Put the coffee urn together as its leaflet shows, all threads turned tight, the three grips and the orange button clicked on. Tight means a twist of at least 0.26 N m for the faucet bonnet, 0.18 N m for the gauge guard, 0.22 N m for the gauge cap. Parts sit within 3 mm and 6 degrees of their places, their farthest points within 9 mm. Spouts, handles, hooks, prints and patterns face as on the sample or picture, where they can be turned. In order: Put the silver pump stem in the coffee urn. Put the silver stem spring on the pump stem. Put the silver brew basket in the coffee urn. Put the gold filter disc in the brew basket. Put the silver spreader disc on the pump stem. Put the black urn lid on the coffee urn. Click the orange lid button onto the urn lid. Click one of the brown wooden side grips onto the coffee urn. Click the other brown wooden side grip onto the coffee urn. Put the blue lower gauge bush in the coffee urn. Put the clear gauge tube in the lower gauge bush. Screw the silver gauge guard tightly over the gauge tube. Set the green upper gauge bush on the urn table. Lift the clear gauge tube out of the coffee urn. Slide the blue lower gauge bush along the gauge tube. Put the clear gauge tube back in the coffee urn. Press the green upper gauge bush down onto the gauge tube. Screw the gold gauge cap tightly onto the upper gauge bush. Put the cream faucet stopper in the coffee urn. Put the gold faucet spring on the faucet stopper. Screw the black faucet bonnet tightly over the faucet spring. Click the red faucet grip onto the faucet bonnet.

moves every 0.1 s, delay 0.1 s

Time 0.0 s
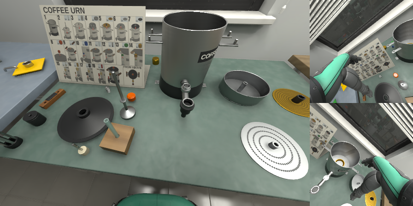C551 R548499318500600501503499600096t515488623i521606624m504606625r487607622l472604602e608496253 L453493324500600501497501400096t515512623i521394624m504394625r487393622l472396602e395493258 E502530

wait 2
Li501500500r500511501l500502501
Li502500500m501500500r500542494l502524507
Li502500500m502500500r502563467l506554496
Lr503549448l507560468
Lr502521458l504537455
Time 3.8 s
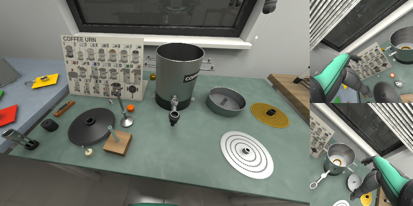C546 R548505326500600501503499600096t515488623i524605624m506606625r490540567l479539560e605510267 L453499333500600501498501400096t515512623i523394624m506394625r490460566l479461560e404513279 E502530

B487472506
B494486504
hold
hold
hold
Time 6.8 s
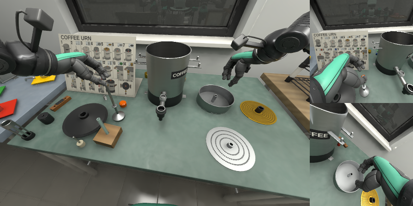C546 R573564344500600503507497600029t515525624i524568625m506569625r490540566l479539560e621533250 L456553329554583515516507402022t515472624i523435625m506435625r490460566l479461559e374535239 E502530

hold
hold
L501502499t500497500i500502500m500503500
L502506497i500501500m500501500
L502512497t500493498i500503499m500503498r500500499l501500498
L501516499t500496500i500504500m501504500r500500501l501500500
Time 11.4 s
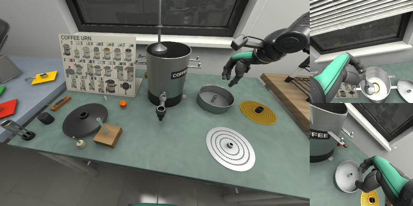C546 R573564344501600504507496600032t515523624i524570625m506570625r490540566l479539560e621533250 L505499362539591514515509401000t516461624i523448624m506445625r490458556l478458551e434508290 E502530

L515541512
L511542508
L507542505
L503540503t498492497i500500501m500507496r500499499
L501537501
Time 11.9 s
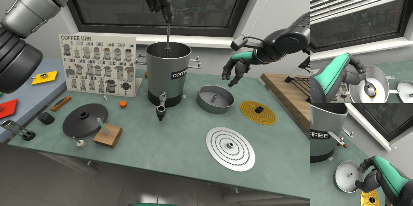C546 R573564344500600504507496600032t515523624i524570625m506570625r490540566l479539560e621533250 L513519368540591514515509402000t516461624i523448624m506445625r490458556l478458551e435519293 E502530

L500532500e490515501
L500527500
L500521500
L500515499
L499509499
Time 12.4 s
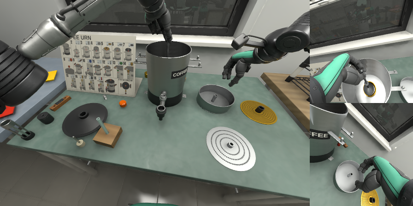C546 R573564344500600503507496600032t515523624i524570625m506570625r490540566l479539560e621533250 L514535368540590514515509402001t515462624i523447625m507445625r490457556l478458551e431526293 E502530

L499506499
L500503500
L500501500
hold
hold
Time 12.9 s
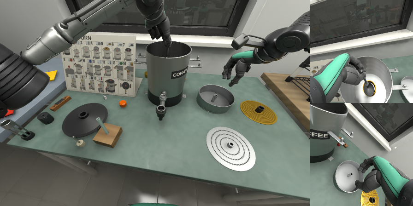C546 R573564344500600504507496600032t515523624i524570625m506570625r490540566l479539560e621533250 L513538368540590514515509402001t515462624i523447625m507445625r490457556l478458551e430528293 E502530

hold
hold
hold
L500498499
hold
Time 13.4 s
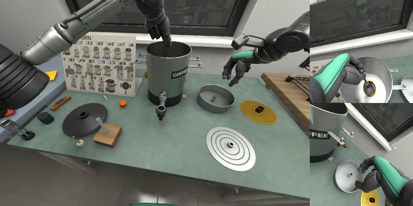C546 R573564344500600504507496600032t515523624i524570625m506570625r490540566l479539560e621533250 L513538368540590514515509402001t515462624i523447625m507445625r490457556l478458551e430528293 E502530

hold
hold
hold
L500500500
L500500501
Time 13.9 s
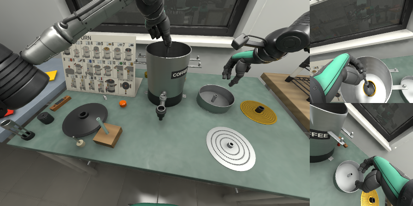C546 R573564344500600504507496600032t515523624i524570625m506570625r490540566l479539560e621533250 L513538368540590514515509402001t515462624i523447625m507445625r490457556l478458551e430528293 E502530

hold
L500500501
L500500502
hold
L501500501
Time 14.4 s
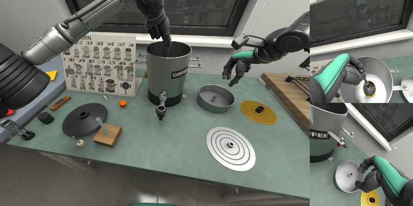C546 R573564344500600504507496600032t515523624i524570625m506570625r490540566l479539560e621533250 L513538369540590514515509402001t516462624i523447625m507445625r490457556l478458551e431528293 E502530

L501503500
L500507500
L499510500
L499510499
L500510498
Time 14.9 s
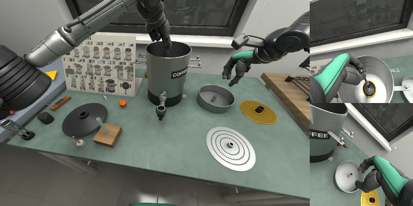C546 R573564344500600504507496600032t515523624i524570625m506570625r490540566l479539560e621533250 L514541369540590514515509402001t516462624i523447625m507445625r490457556l478458551e431530293 E502530

L500508497
L500505498
hold
hold
Lt497492497i500501499m499507497
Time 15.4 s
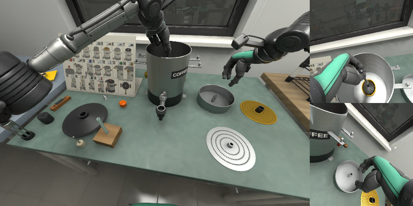C546 R573564344500600504507496600032t515523624i524570625m506570625r490540566l479539560e621533250 L514545369540590514515509402001t515462624i523447625m507445625r490457556l478458551e430532293 E502530

hold
Lt499496499m499504499
Lt501500500i500499501m501500500
Lt501501500i500498501m501499500
Lt500501499i500498500m500498499
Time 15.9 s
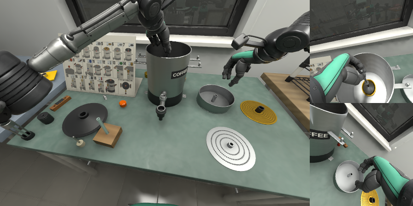C546 R573564344500600504507496600032t515523624i524570625m506570625r490540566l479539560e621533250 L514545369540590514515509402002t515462624i523447625m507444626r490457556l478458551e430532293 E502530

Lt500502500i500497500m500498499
Lt500503500i500497500m500497500
Lt500507500i500491500m500494500r500501504l501502502
Lt500506500r500501503l500501503
Lm499497500r500502506l500502506
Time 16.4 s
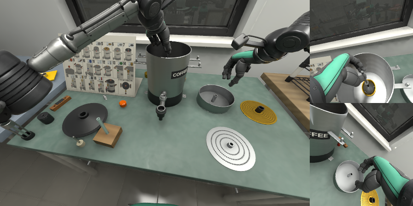C546 R573564344500600504507496600032t515523624i524570625m506570625r490540566l479539560e621533250 L514545369540590514515509402011t516467624i523442625m507439625r490458557l478459552e430532293 E502530

Lt500500501r500501504
Ll500500503
Lt500499500r500500502l501500502
Lr500500502
Lr500500502
Lr500500502l500500501
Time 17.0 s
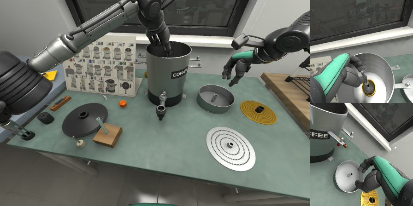C546 R573564344500600504507496600032t515523624i524570625m506570625r490540566l479539560e621533250 L514545369540590514515509402018t515470624i523436625m506436625r490459564l479461559e430532293 E502530

L500498499
L500488499
L499478499t500504500i500497500m500497500
L494475500500499501500t500506500i500494500m500494500
L487479499499498501500e496486498
L472481498498496501500
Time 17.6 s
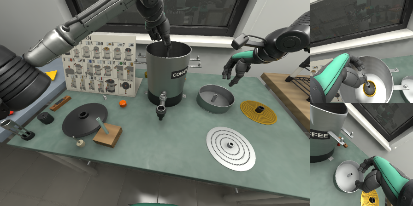C546 R573564344500600504507496600032t515523624i524570625m506570625r490540566l479539560e621533250 L513538369540591514515509402024t515473624i523434625m506433625r490459565l478461559e430529293 E502530

L458482498498495501500
L448489496497493501500
L445496495496492501500
L446507494495492501500e464504486
L448517493495491501500
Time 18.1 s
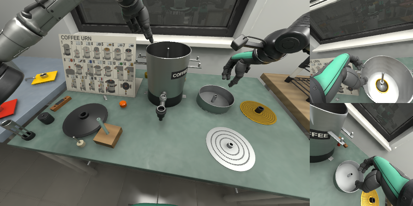C546 R573564344500600504507496600032t515523624i524570625m506570625r490540566l479539560e621533250 L492532367537592515525505403030t515475624i523431625m506430625r490459565l478461559e419527290 E502530

L451527493496491502500
L454533493496491501500
L458538493496492501500
L460540493496492501500
L462542493496493501500e475513480
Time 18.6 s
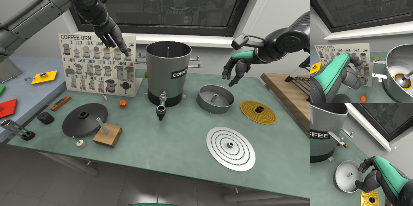C546 R573564344500600504507496600032t515523624i524570625m506570625r490540566l479539560e621533250 L468545364533593513540499408030t515475624i523431625m506430625r490459565l478461559e402533281 E502530

L462543494497494500500
L463543494497494500500
L463543494497494500500
L463543495497495501500
L462543496498495501500
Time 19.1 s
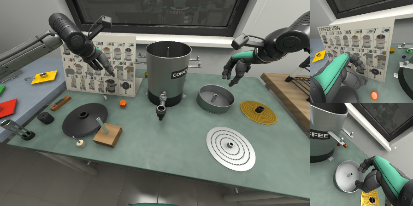C546 R573564344500600504507496600032t515523624i524570625m506570625r490540566l479539560e621533250 L449567361532594512550494413030t515475624i523431625m506430625r490459565l478461559e391540270 E502530

L465544496498496500500
L468544497498496500500e489506483
L478539498498497500500
L487530499
L495517499499499500500
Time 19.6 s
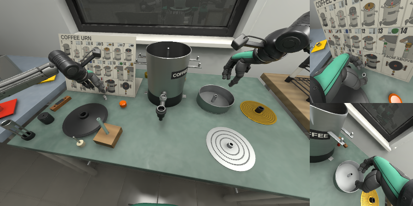C546 R573564344501600504507496600032t515523624i524570625m506570625r490540566l479539560e621533250 L433589359531595510555491417030t515475624i523431625m506430625r490459565l478461559e385544262 E502530

L498506500
hold
hold
L500502501501499500500t500497500i500502500m500503500
L500505502i500501500m500501500
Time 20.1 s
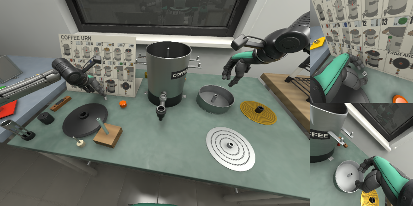C546 R573564344500600504507496600032t515523624i524570625m506570625r490540566l479539560e621533250 L431594359531595510556490418030t515475624i523431625m506430625r490459565l478461559e384546261 E502530

L500510502t500493499i500503499m500503499r500500499l501500498
L500512501t500497500i500504500m500504500r500500501l501500500
L500513500t500497500m500504500
L500510500i500503501m500504501
L500506499t500498500i500504500m500504500
